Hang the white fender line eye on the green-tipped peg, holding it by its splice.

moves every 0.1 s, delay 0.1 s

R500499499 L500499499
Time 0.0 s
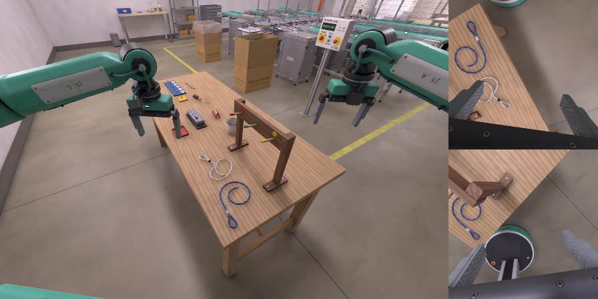C542 R585580369500600500599500489110e634544292 L448587362500600500401500512110e370544313

R500500499 L500500499
R500504498e498506502 L500504498e502506502
R500509498e498511502 L500510498e502511502
R500514499e498516502 L500515499e502516502
R500518499e498519502 L500518500e502519502
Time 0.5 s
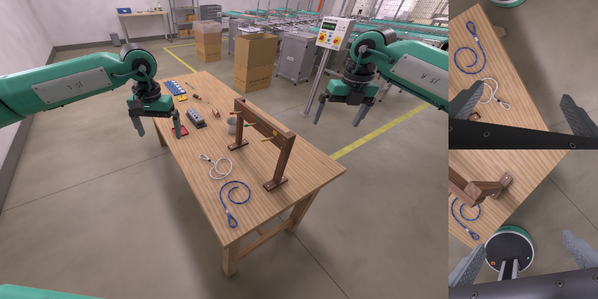C542 R585580369500600500599500489110e635545292 L449588362500600500401500512110e370544313

R500524499e498524502 L500523499e501524502
R500526499e499525502 L500525498e501525501
R500524499e499524502 L500524498e501524501
R500521498e498522502 L500521499e501522502
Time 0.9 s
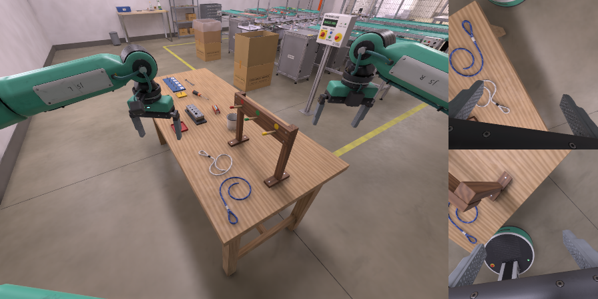C542 R585581369500600500599500489110e635545292 L449589362500600500401500512110e370545313

R500520498e498521502 L500520499e502521502
R500521499e498523502 L500521499e502522502
R500521499e498523503 L500522499e501523501
R500519499e498522502 L500520499e501522501
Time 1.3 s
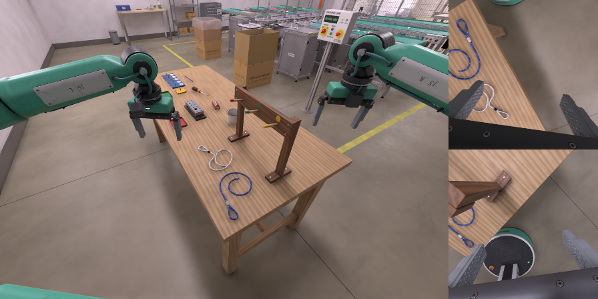C542 R585582369500600500599500489110e635545292 L449589362500600500401500512110e370545313

R500520499e498522502 L500520498e501522501
R500521498e498523502 L500521498e501523501
R499522498e498523502 L500521499e502523502
R500521499e498523502 L499521499e502523502
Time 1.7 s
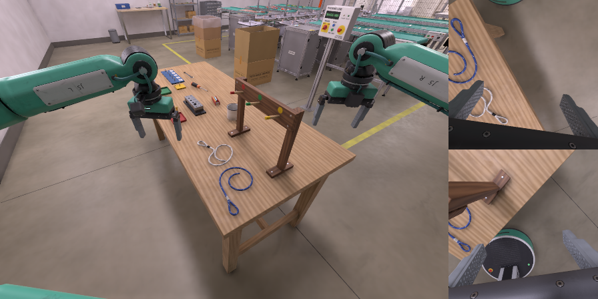C542 R585582369500600500599500489110e635545292 L449589362500600500401500512110e370544313

R500521499e498523503 L500521499e501523501
R500520499e498522502 L500520499e502522502
R500522499e498523502 L500521499e502523502
R500522499e498524502 L500522499e502524502
